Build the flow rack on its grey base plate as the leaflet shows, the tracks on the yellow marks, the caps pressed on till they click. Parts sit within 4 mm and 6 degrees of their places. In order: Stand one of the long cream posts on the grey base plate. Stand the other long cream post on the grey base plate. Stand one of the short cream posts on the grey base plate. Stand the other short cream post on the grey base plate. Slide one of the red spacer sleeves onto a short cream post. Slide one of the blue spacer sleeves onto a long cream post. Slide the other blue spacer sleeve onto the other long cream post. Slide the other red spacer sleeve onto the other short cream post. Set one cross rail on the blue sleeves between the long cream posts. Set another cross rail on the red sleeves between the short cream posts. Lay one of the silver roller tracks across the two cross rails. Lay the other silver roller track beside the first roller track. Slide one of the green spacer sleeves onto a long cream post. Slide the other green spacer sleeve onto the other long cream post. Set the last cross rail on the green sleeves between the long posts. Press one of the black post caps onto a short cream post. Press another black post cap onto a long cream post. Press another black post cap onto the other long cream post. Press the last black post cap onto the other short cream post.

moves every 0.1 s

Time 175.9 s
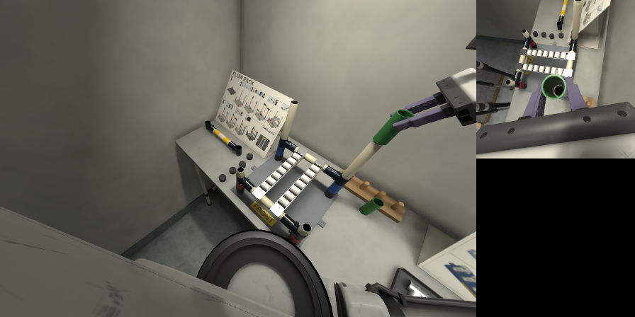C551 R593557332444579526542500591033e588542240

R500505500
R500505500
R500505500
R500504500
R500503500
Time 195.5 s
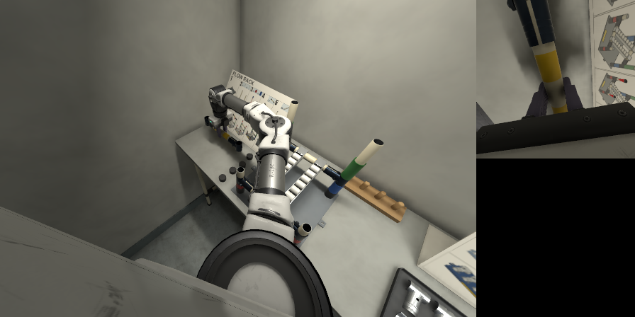C551 R479640415500600499575501566027e527572339

R509451484
R512451479
R513451477
R513450477
R513451477
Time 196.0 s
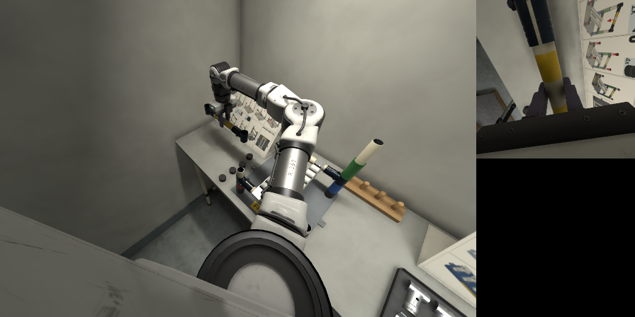C551 R484617406500600500575500566027e540557333

R513451477
R513450477
R513450477
R514451476
R516453475
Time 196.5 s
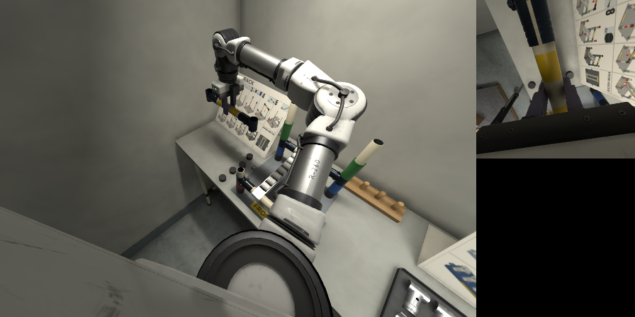C551 R492589392500600500575500566027e550543324

R521457474
R527461472e523485476
R533469470499499500500
R538477469
R542485469
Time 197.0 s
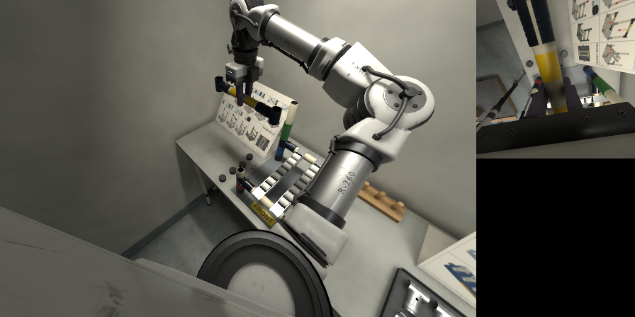C551 R505572379500600500574500567027e562536310

R545491470
R547496472
R548498473
R550497476
R551496480500500500500
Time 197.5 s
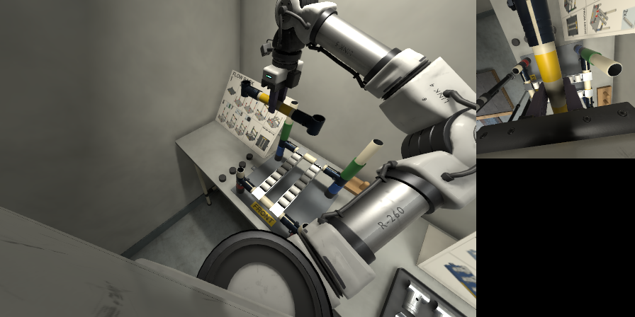C551 R532569362500600499574500567027e578537290

R553495485
R554494489
R554492492
R552492494e506498479
R547494496e502492481
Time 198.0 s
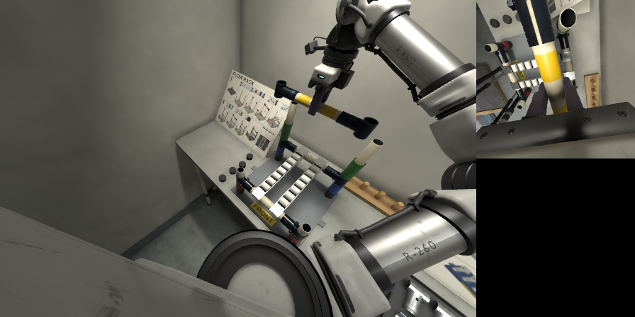C551 R557566357499600499574501567027e585540276

R540497496e501493485
R526505498
R513513499
R505511500500499500500
hold
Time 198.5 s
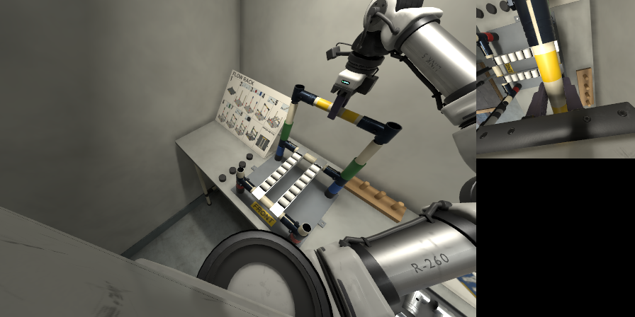C551 R572569355499600499574501567027e586540271

hold
hold
hold
R500501500
R500503500
R500504499
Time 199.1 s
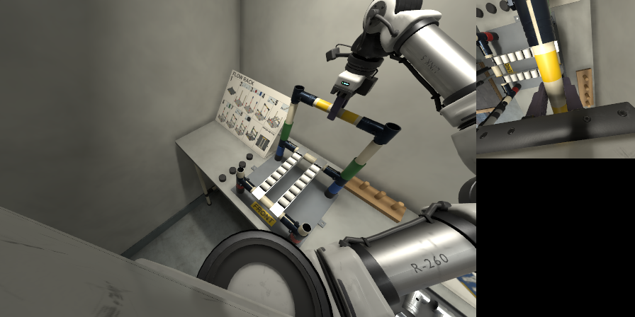C551 R572570356499600499574501568027e586540272

R499504499
R499504500
R500504500
R500503500
R500503500
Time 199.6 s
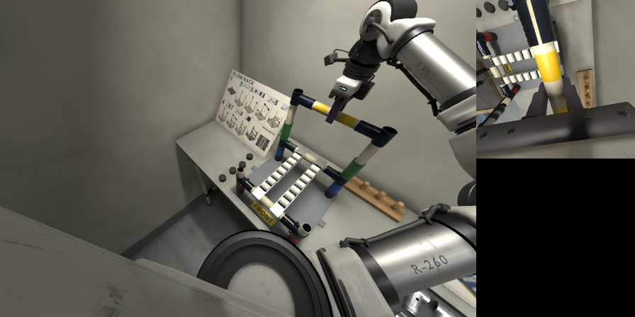C551 R572572355499600500574501568027e587542271

hold
hold
hold
R500511499
R500524499
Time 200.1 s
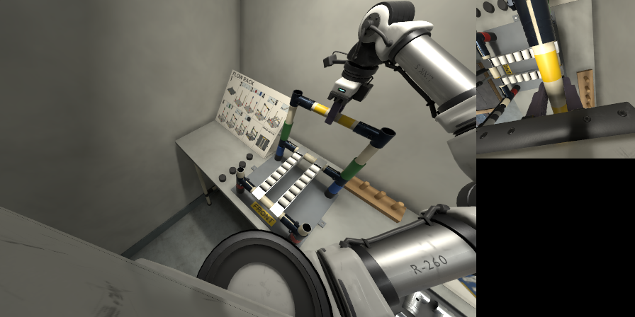C551 R572575356500600500574501568027e588543271

R500534500
R501536500
R500531500
R500522500
R500511500
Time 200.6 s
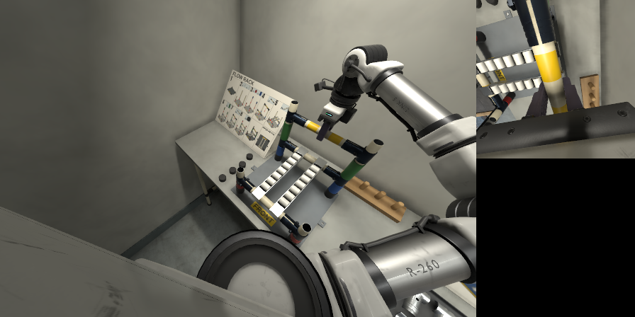C551 R572592356499600499574501568027e590551269

hold
hold
R500500499500500500523
hold
hold
hold
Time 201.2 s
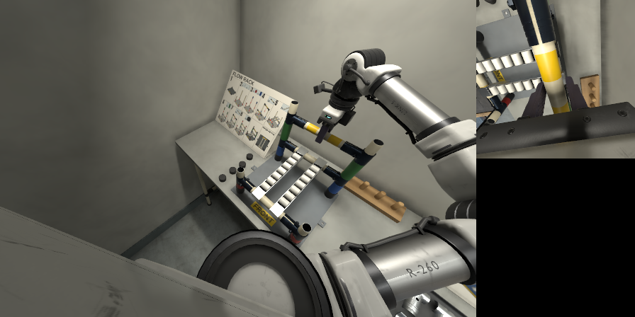C551 R573593355500600500574501568042e591551269

hold
hold
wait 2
R500485501
R498470501
R492463502
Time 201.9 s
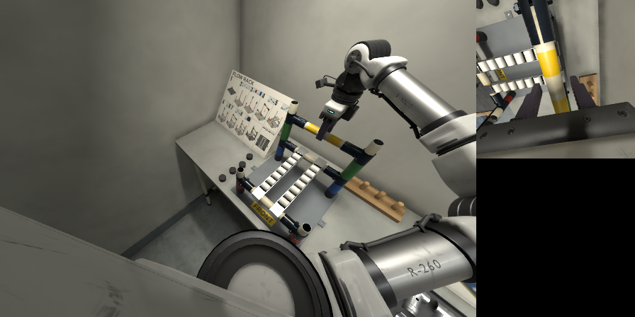C551 R572586356500600500574501568050e590548270

R483465503500500500504
R470470506
R458476510
R451481511
R448486511500499500500
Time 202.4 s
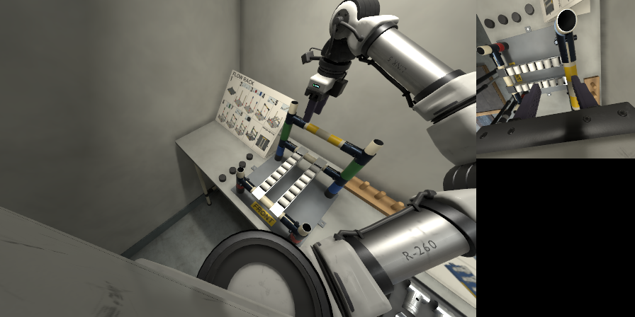C551 R555572359500600500574500568054e584539278

R447492511500497500500
R447499512500496500500
R449509512500494500500
R453520510500491500500
R462533508500488500500
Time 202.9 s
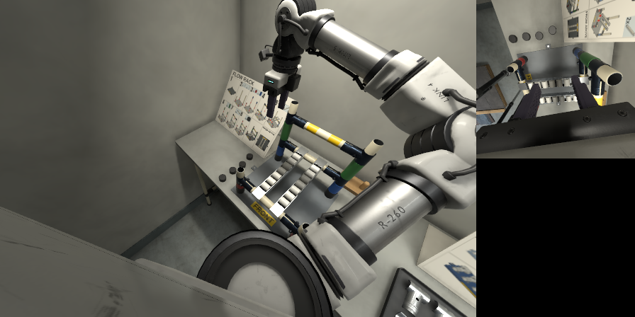C551 R528574365501600499567500575054e576536293

R472543506500486501500
R479550505500484501500
R483552504500483500500
R484552504500483500500
R484552503500484500500
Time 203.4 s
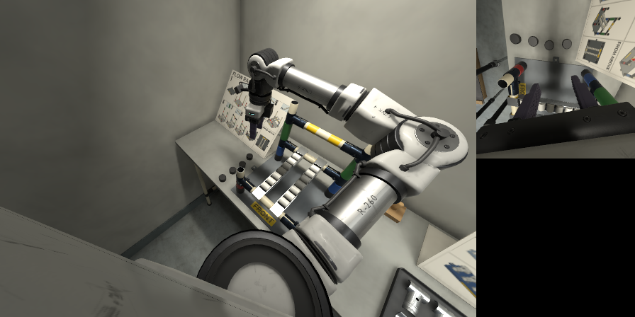C551 R516599368501600499542501591054e576549302

R484552503500484501500
R484552503501483501500
R484551504501483500500
R485549503500484500500
R487541503500487500500
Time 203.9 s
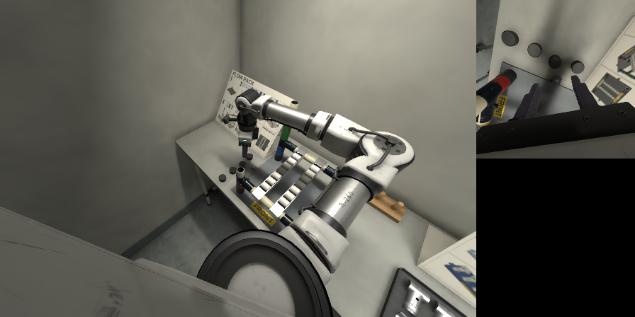C551 R508627370500600499513501599054e574563309

R491530502500491500500
R495516501501495500500
hold
R500500500500500500500
hold
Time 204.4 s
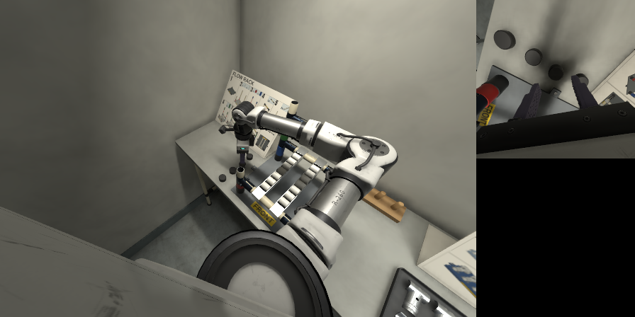C551 R505635371500600499504501600054e572568311

R500501500
R501511500
R501521500
R500527500
R500526500
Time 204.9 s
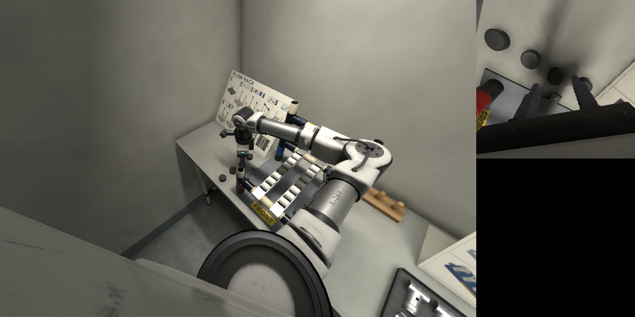C551 R505643371500600499504501600054e572571312

R500523500
R500518500
R500510500
R500503500
hold
R500500500500500500468
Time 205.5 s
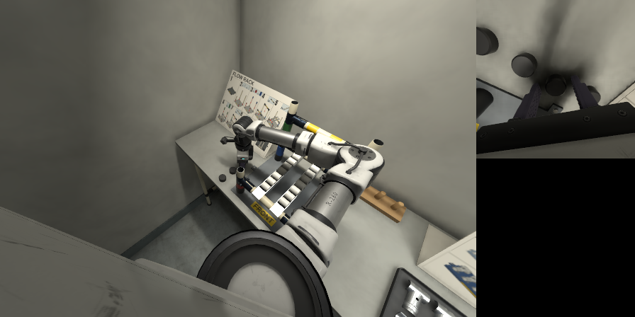C551 R505650371500600499504501600054e572575312

hold
hold
hold
hold
hold
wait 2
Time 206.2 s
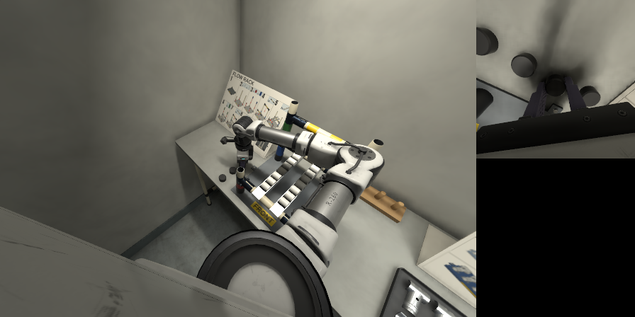C551 R505650371500600499504501600032e571575312

R500486500
R500470499
R500459496
R500455492e505479493
R499451488500500500500e506480491
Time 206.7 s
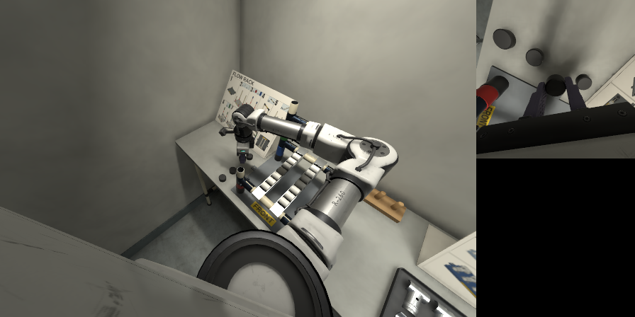C551 R505635369500600500504500600032e573567310

R499450486e505478491
R499450486e503474491
R499451485
R498458481
R498468475
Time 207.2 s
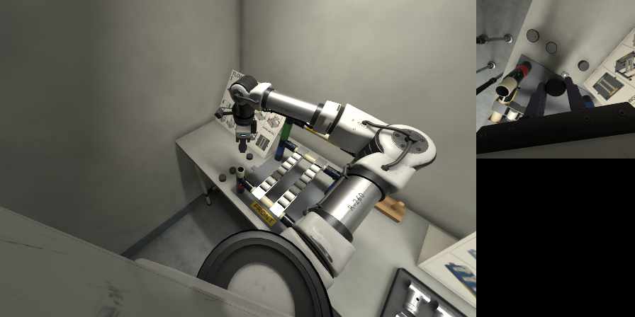C551 R505611362500600500504500600032e575554305

R497482465
R497493456
R497500456
R497504461
R497510474
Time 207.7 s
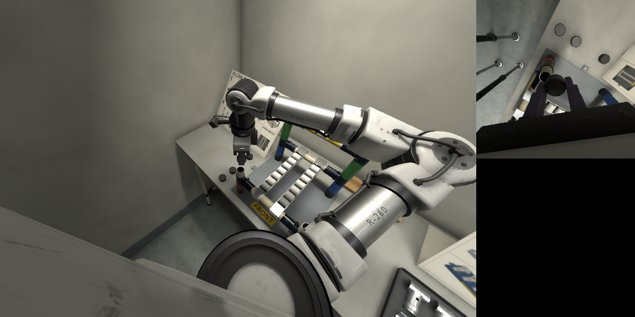C551 R503605340501600500504500600032e581551295

R498515487
R499512496
hold
hold
hold
R500501500
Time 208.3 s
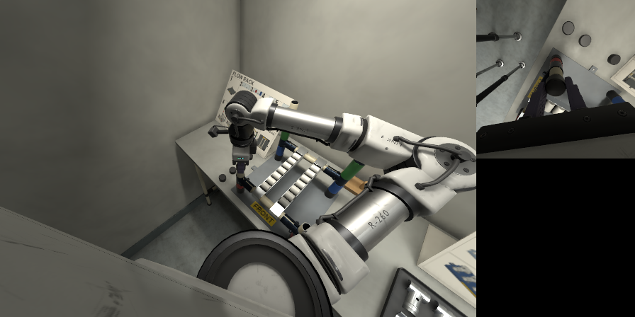C551 R502609336501600499504501600032e582552294

R500503501
R500505501
R500505500
R500505500
R500504500
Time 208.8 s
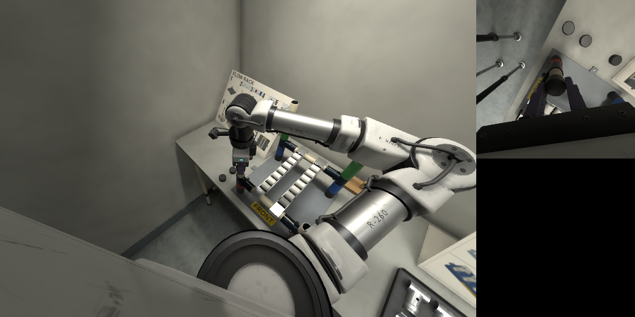C551 R502611337501600499504501600032e582553294

R500504500
R500505500
R500505500
R500505500
hold
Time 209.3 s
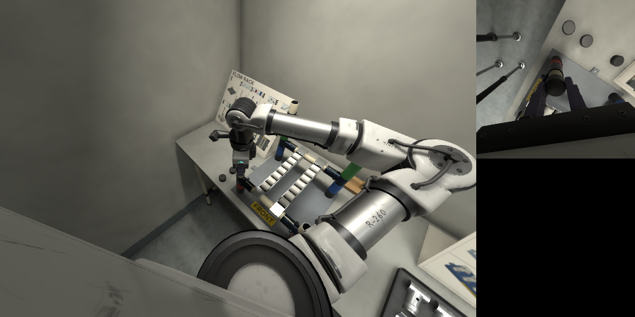C551 R502614337501600499504501600032e582554295

hold
R500500500
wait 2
R500502500
R500503500
R500505500
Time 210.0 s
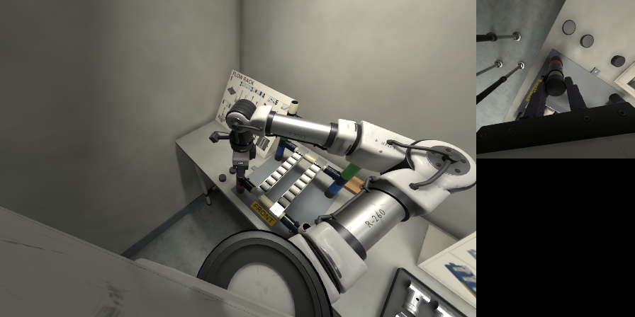C551 R502615337501600500504500600032e582555295

R499505500
R500507500
R500509500
R500511500
R500512500
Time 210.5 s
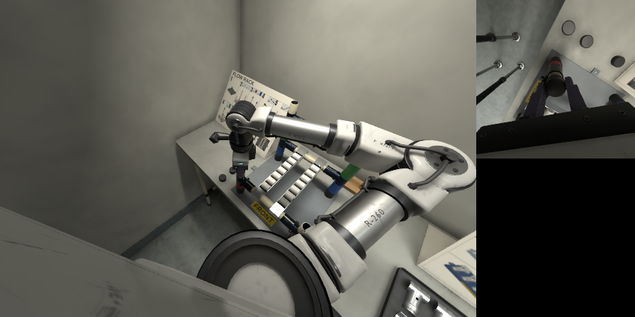C551 R502615337501600500505500600033e582555295

R500512499
hold
hold
hold
R500500501500500500500
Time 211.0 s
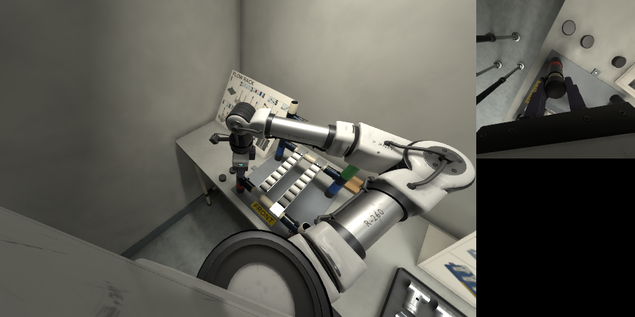C551 R502616337501600500505500600032e582556295

hold
hold
hold
R500501500500500500522
hold
hold
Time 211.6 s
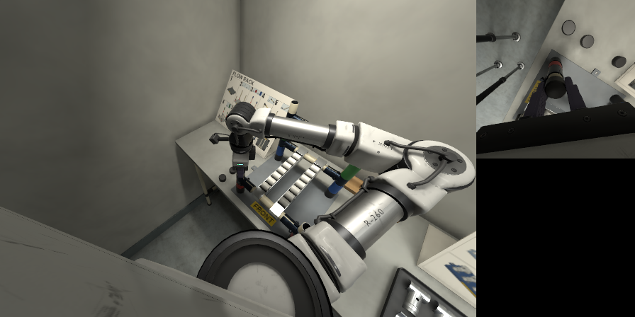C551 R502616337501600500505500600032e582556295

hold
R500500500
hold
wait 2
R500489500500499500500
R499476502500498500500
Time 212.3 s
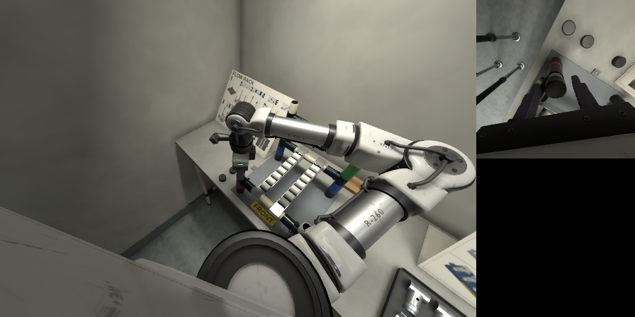C551 R502615337501600500504500600054e582555295

R496468511500496500500
R491467523500494500500
R488476533499492500500
R487491538499491500500
R489511532500490500500
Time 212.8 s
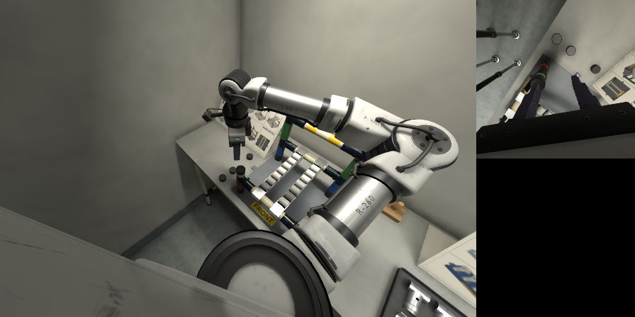C551 R498602348500600499494501600054e575550304

R492527522501491500500
R495540515501491500500
R496549512500490500500
R496553511500489500500
R496551510500490500500
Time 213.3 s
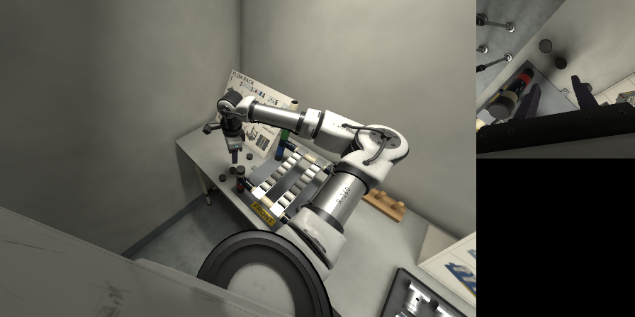C551 R495623359501600499474501597054e571561312

R496541508501491501500
R498530506501493501500
R499516503
hold
hold
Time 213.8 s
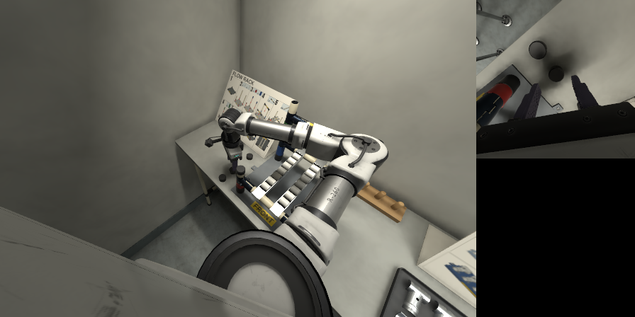C551 R493637361500600499465501594054e570569314

R500500499
R500502500
R500510501
R500519501
R500524501500501499500
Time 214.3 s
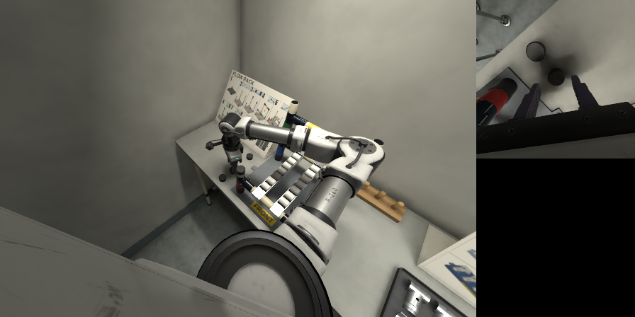C551 R493642362500600499465501594054e570571314

R501523501
R500520500
R500516500
R500509500
Re501505499
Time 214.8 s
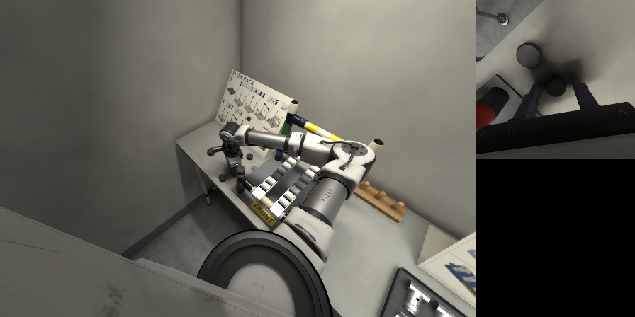C551 R494650362501600499466501594054e569575315

hold
R500500500500500500468
hold
hold
hold
hold
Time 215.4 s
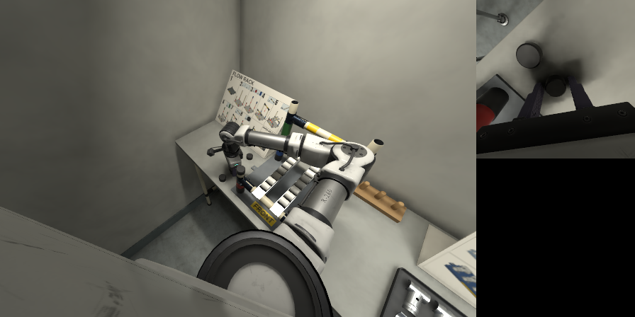C551 R494650362501600499466501594044e569576315

hold
hold
hold
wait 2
R501484500
R501468500500499500500
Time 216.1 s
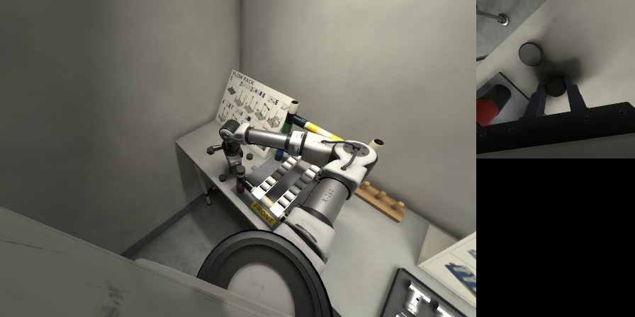C551 R494646362501600500466501594032e569575315

R504456501500495500500
R507451503500491500500
R510447504500487500500
R512446504500485500500
R513445504499484500500
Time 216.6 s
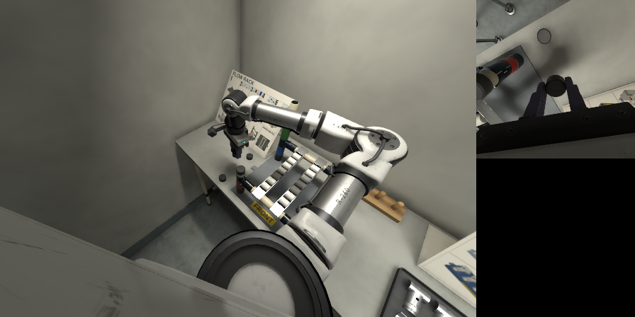C551 R498619363500600500447500585032e571561311

R513445504499484500500e502481493
R512446504500484500500
R513446504500484500500
R512445504500484500500
R512445504500484500500
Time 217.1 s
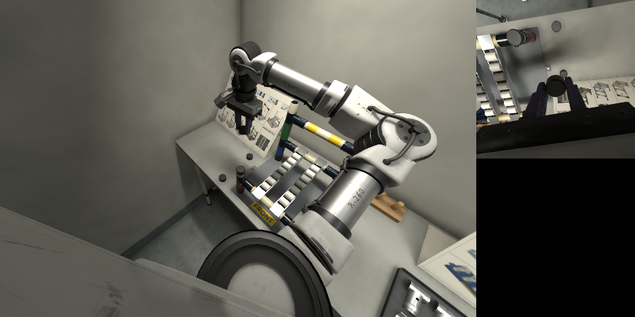C551 R505589365500600500424500565032e572550307

R513446505500484499500
R515448505500484499500
R523454508500483500500e496478493
R533464511500482500500e499478488
R543478514500483500500e504490489
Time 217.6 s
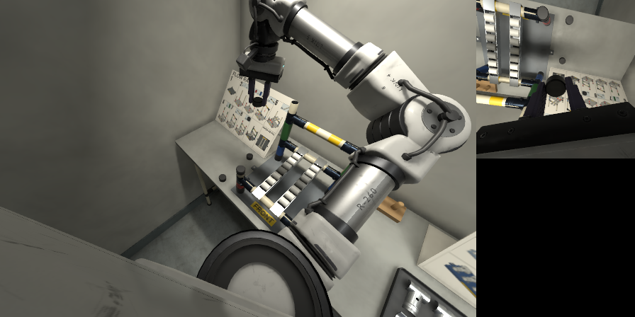C551 R518565370500600500407500538032e570539304

R550491517500483499500
R553499519500484499500e507501491
R553501518500484499500e505496490
R549501516501485500500e504499494
R543503514501487500500
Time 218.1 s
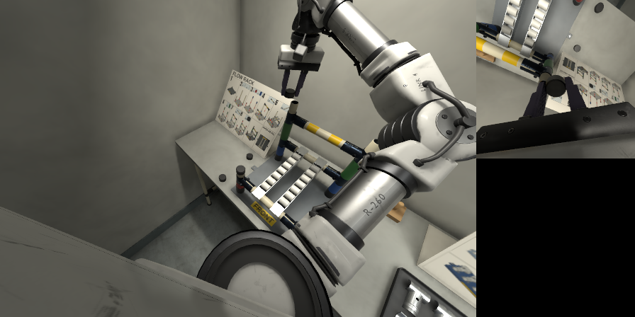C551 R545564379499600500401499510032e573539300

R529511510500492499500
R514517505500496499500
R504513502
R501504500
hold
hold
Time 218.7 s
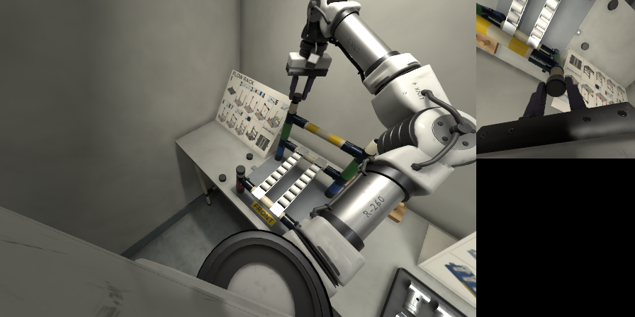C551 R550569381500600500400500504032e575542299

hold
R499502500
R498504500
R499505500
R499504500
R499504500
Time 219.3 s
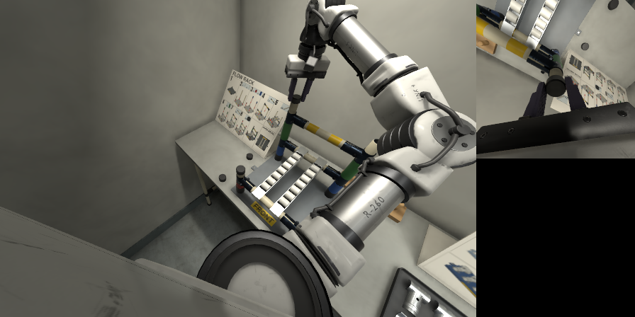C551 R550571380500600500400500504032e575543299

R500505500
R500505500
R500505500
R500505500
R500504500
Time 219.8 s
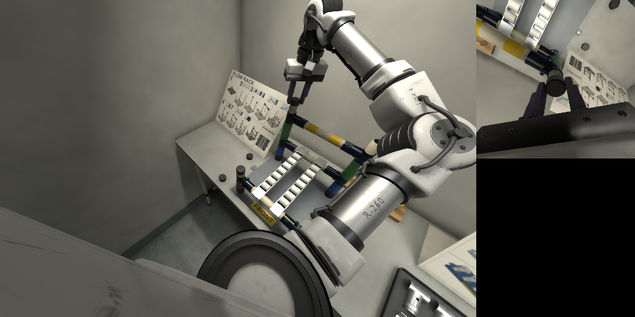C551 R550573381500600500400500504032e576544299

R500502500
hold
hold
R500501500
R501503499
R501505499
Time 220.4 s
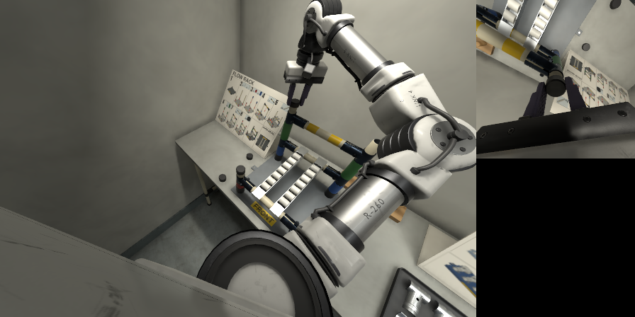C551 R550575380500600500400500504032e576545299

R501505500
R500507500
R500509500
R500511501
R500513501
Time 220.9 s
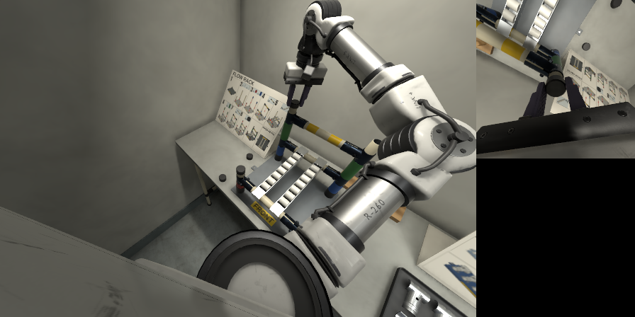C551 R550575381500600501400500504032e577545299

R501513501
hold
R501511501499500500500
R500510500
hold
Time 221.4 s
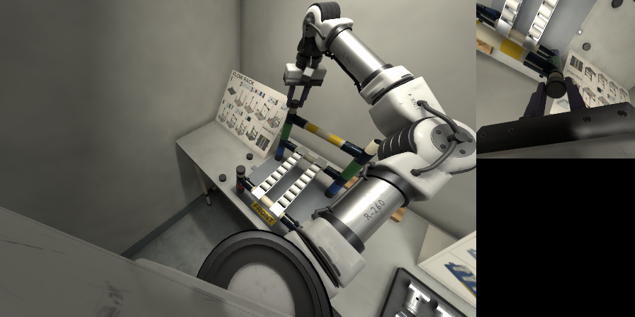C551 R550576381500600501400500504032e577546299

hold
R501501501500500500500
hold
R500501501
hold
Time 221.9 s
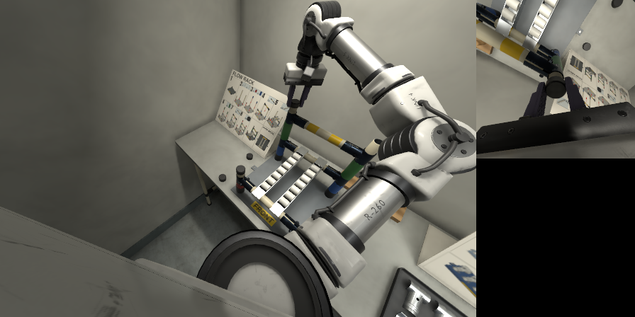C551 R550576380500600501400500504032e577546298

R500501501500500500522
hold
hold
hold
R500501500
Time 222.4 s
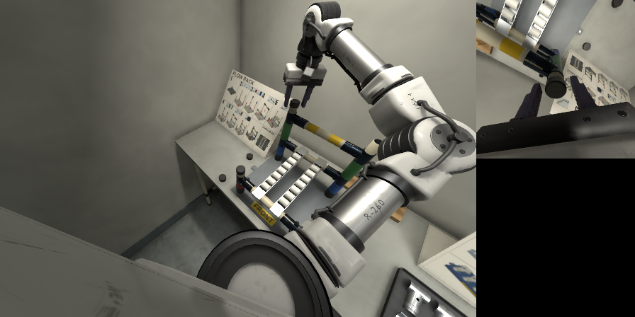C551 R550576381500600501400500504054e577546299

hold
hold
hold
R499490500499500500500
R496479500499501500500
R485471501499504500500
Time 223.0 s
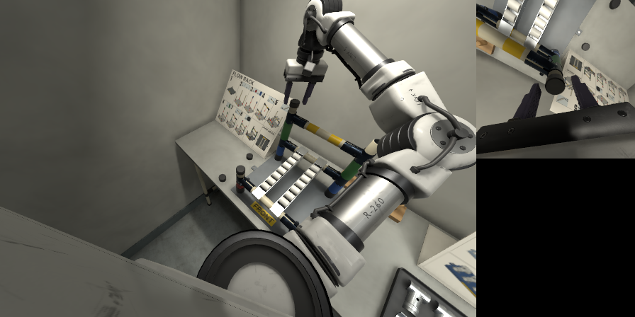C551 R550573380500600500400500504054e575543299

R474469501500507500500
R461475503500509500500
R455486504500511500500
R457500504500511500500
R465514503500511500500
